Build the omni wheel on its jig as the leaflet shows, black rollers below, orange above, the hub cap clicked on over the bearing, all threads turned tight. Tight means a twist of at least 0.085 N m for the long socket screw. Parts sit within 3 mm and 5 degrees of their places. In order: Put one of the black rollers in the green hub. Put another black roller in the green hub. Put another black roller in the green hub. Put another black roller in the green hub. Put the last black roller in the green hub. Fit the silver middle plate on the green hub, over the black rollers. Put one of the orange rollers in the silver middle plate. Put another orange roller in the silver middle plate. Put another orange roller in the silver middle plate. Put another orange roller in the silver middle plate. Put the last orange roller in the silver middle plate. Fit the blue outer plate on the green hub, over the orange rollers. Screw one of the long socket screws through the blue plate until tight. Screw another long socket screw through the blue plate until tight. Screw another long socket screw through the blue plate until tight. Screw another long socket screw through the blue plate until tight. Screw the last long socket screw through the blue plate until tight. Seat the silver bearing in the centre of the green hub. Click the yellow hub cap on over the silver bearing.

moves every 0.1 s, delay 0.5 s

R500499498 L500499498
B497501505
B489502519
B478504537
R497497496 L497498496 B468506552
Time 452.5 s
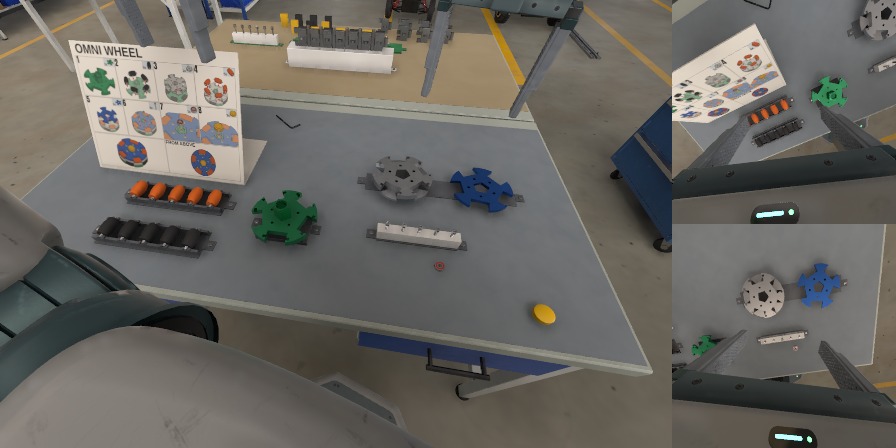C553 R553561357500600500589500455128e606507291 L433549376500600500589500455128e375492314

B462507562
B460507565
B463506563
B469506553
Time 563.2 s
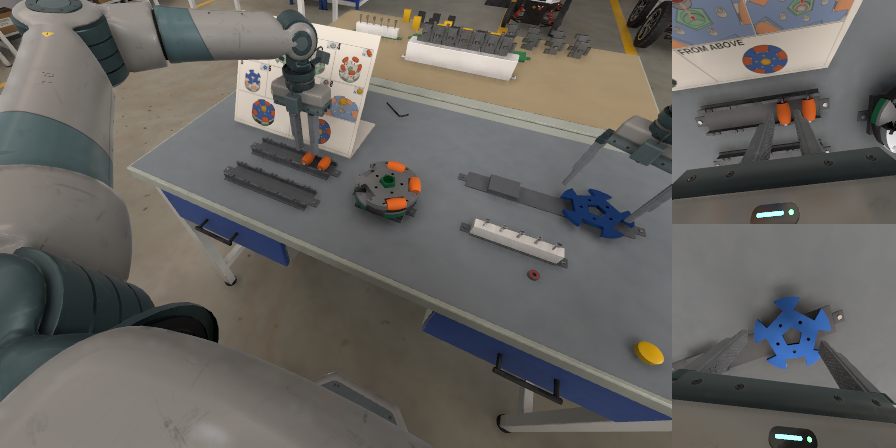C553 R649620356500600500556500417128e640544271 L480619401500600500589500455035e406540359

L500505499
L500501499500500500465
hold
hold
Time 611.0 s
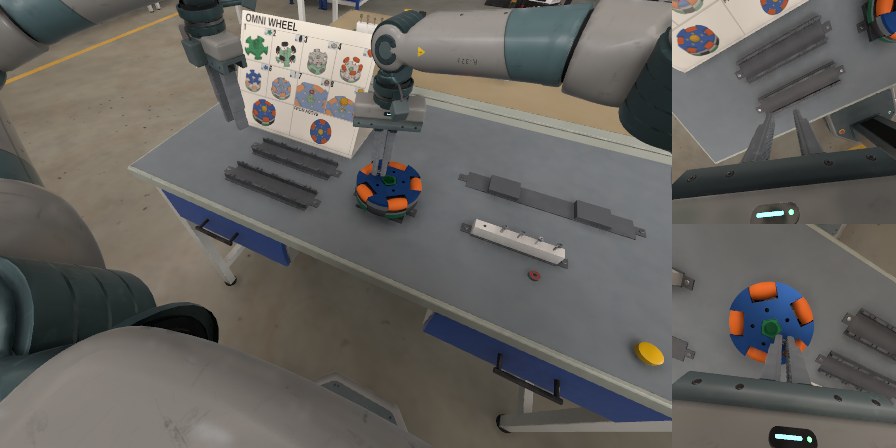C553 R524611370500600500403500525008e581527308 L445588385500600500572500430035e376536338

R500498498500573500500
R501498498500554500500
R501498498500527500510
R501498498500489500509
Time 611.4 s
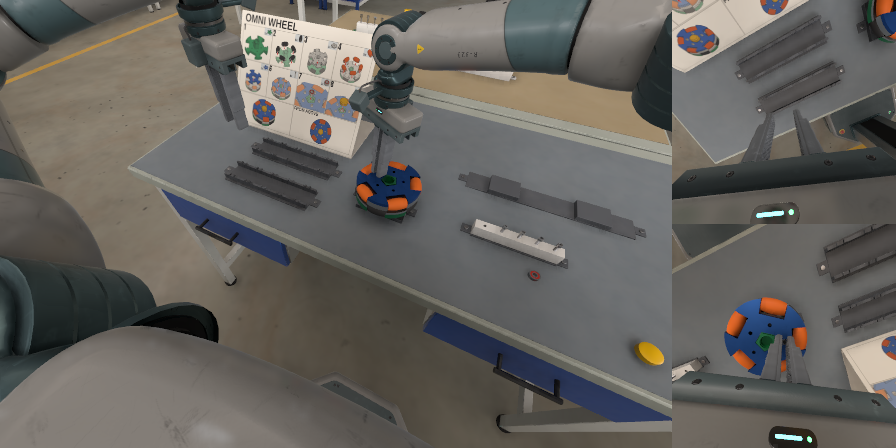C553 R524611370500600500456500590008e579522307 L445588385500600500572500430035e376536338

R500498498500457500500
R500499499500437500500
R500500499500431500500
R501500499500430500500e505515503
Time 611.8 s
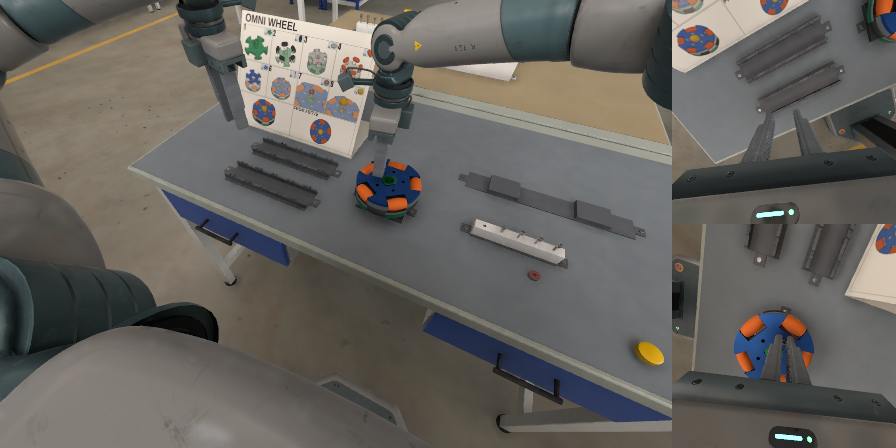C553 R524611370500600500537500593008e575517306 L445588385500600500572500430035e376536338

R501499498500430500500
R500499498501430500500
R500499499501430500500
R500499499500430500500
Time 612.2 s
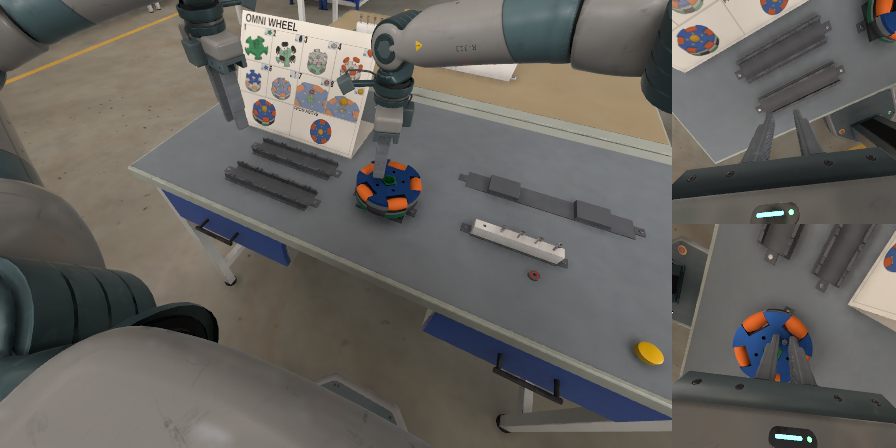C553 R524611370500600500506500600017e577519307 L445588385500600500572500430035e376536338

R501499499500430499500
R501499499500430500500
R501499498500429500500
R500499499500429500500
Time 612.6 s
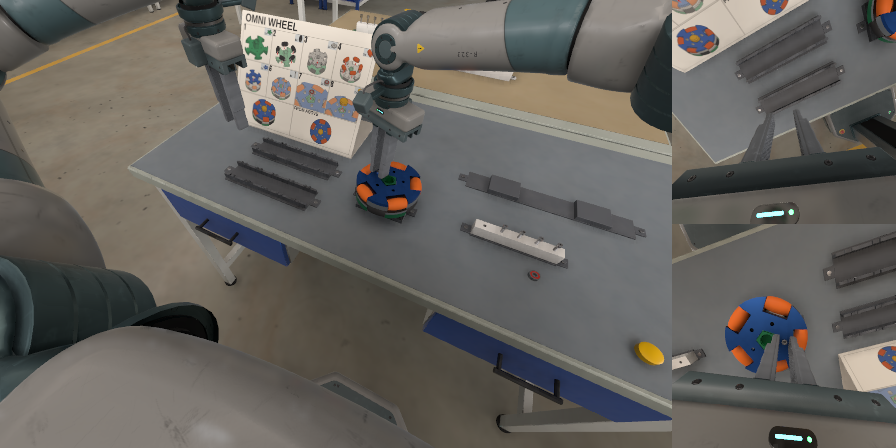C553 R524611370500600500430500572017e579523307 L445588385500600500572500430035e376536338

R500499498500430500500
R500499499500430500500
R501499499500430500500
R500500498500430500500
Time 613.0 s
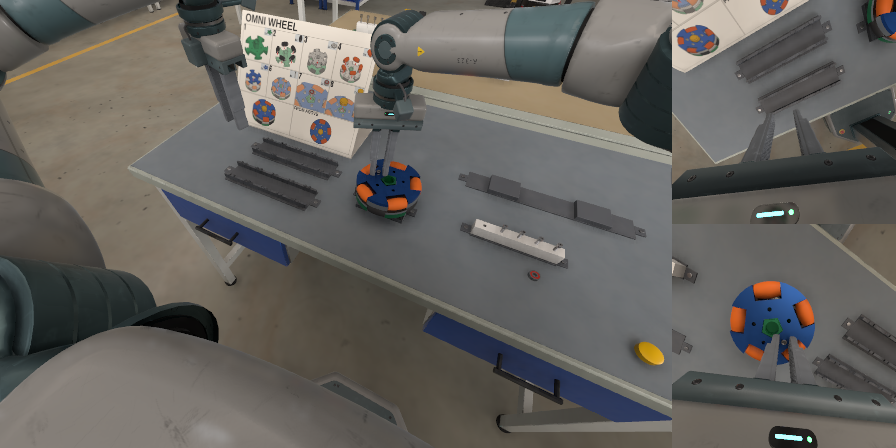C553 R524611370500600500400500497017e581528308 L445588385500600500572500430035e376536338

R500500498500430500500
R500499498500430500500e499506501
R501499499500430500500
R501498499500430500500
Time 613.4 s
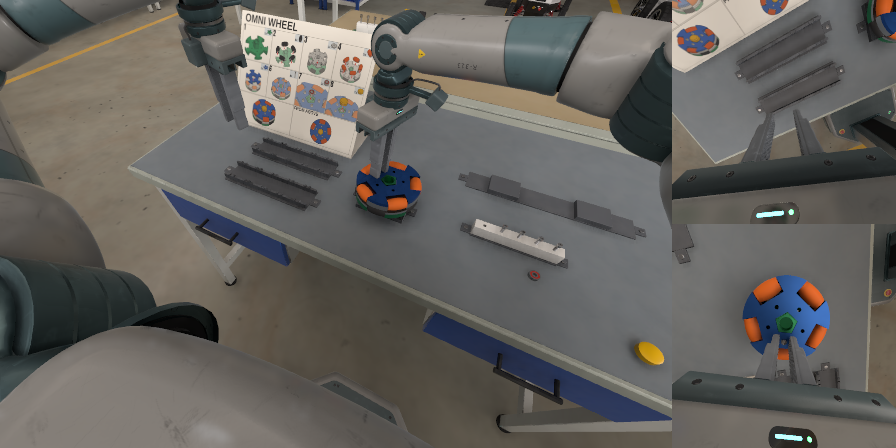C553 R524611370500600500435500424017e583532308 L445588385500600500572500430035e375536338

R500499499500430500500
R500499499500430500500
R501499499500430499500
R501499498500429499500
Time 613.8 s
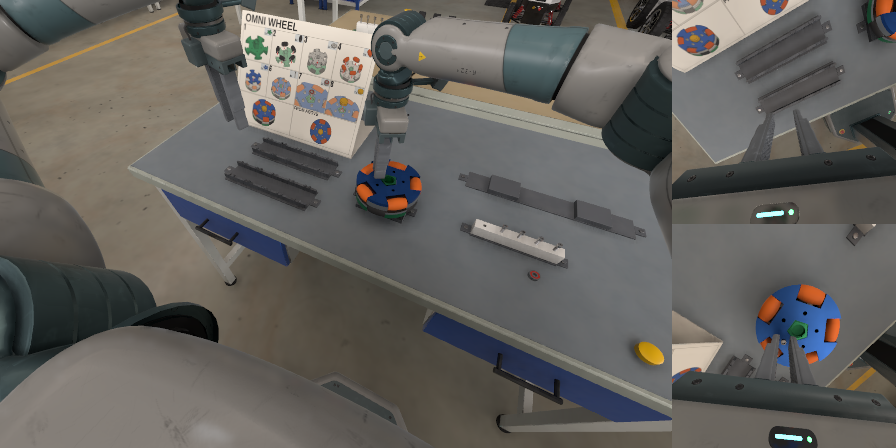C553 R524611370500600500512500401017e584535309 L445588385500600500572500430035e375536338

R500499498500429500500
R500500498500429500500
R500499499500433500500
R501499499501451500500
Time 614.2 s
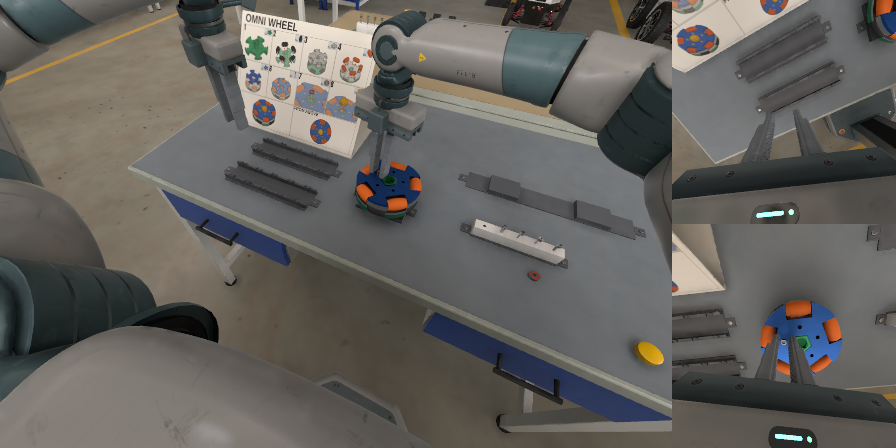C553 R524611370500600500582500442017e584537309 L445588385500600500572500430035e375536338

R501499499500472500483
R501499498500490500500
hold
hold
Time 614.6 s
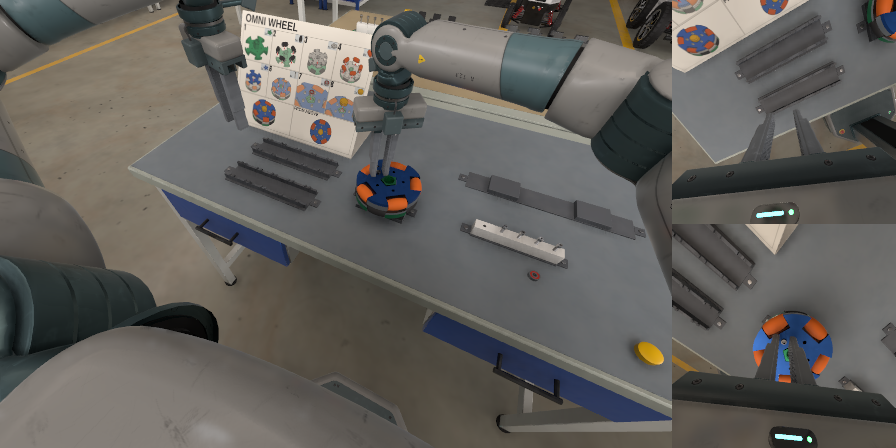C553 R524611370500600500598500522017e584540309 L445588385500600500572500430035e375536338

R501499498500525500500
R501499498500548500500
R501499498500566500500
R501499499500571500500e496493500
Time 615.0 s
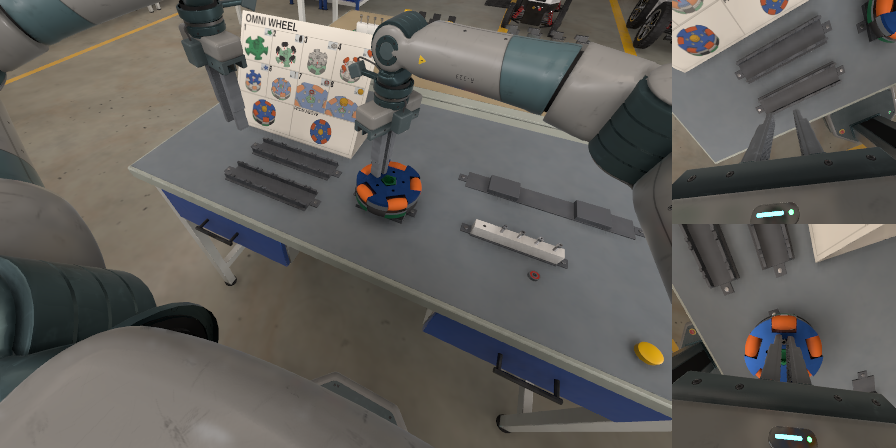C553 R524611370500600500579500562009e584541309 L445588385500600500572500430035e375536338

R501499499500572500500
R501499499500572500500
R501499499500572500500
R501499499500572500500
